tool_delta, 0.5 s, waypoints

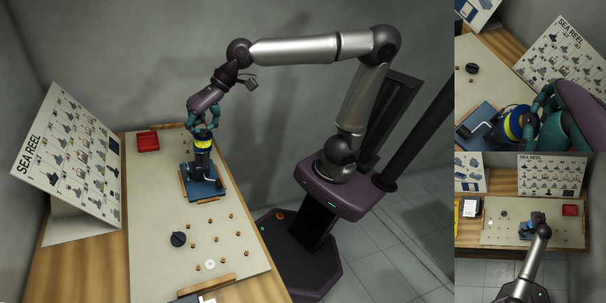R -34 405 560, 2 100 -3, -87 0 -50, 9, tips 17 29 107, 18 63 108, 7 44 66, -10 42 58, -22 41 53. Base. Camera 1484, 6 64 77, 100 -9 0

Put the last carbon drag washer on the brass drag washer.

R500501505500500500491t500502498i501495498m500500500r500500500l500500500
